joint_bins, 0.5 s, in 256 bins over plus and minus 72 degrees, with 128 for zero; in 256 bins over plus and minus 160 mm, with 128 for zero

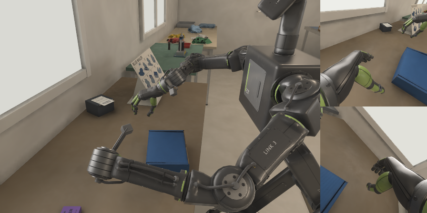R joints 69 46 -78 121 26 -78 70, 516 -144 944, 26 -4 -97, 96 9 25, 44, tips 15 19 124, 21 78 126, 4 77 126, -13 75 122, -27 78 109. L joints 56 37 -42 63 101 -76 -15, 559 184 924, -38 -49 -79, -79 62 0, 96, tips 15 12 123, 21 -106 124, 4 -106 126, -13 -107 122, -28 -105 102. Torso joints 415. Base. Camera 414 787 1435, 2 -90 -44, -100 -3 0

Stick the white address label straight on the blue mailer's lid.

122 146 129 114 105 150 139 74 128 131 128 128 123 128 128 124 127 128 127 128 128 127 128 128 128 128 128 128 128 128 255 128 128 128 128 128 128 128 128 128 128 128 128 128 128 128 128 128 128 128
